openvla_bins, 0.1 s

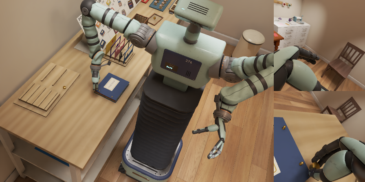R -247 -23 1637, -11 64 76, -7 76 -65, 11, tips 13 27 105, 20 50 105, 5 51 106. L 233 188 957, -86 51 2, -45 -77 46, 81, tips 13 10 103, 18 -89 104, 3 -89 105. Base. Camera 1322, 11 -63 -76

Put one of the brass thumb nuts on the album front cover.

134 129 129 128 128 128 0 128 128 128 128 128 128 128 128 128 128 128 128 128 128 128 255 128 128 128 128 128 128 128 128 128 128 128 128
